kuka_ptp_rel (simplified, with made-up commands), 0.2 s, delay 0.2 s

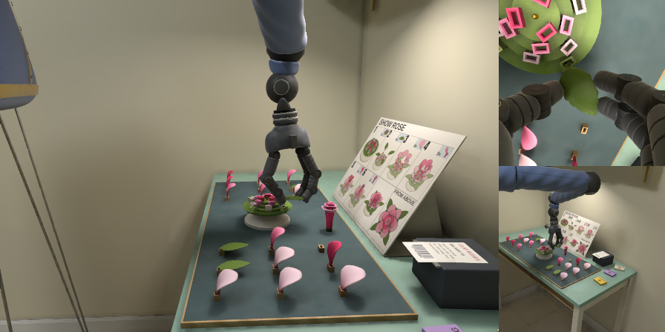R joints 88 32 -113 97 -69 -11 158, 773 -182 905, 8 -8 -99, 99 -6 8, 32, tips 0 -30 176, 15 22 178, -15 27 178. Torso joints 865. Base. Camera 435 -926 1174, 28 93 -23, 96 -29 -2

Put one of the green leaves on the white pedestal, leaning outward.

PTP_REL {A1 -0.43, A2 -0.13, A3 -0.06, A4 -0.39, A5 0.30, A6 -0.25, A7 -0.25}
GRIP(17.5)
